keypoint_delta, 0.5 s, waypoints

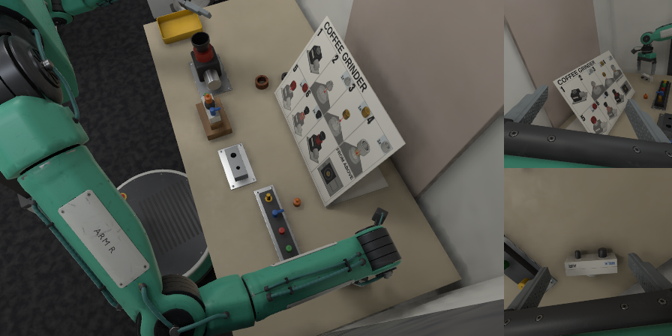R 184 869 167, 0 100 8, 97 2 -25, 110. L -126 618 811, 83 7 -56, -55 36 -76, 110. Base. Camera 944, -6 90 44, 100 6 0

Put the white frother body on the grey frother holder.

R499503498506505492501496475 L500500500 B500500500
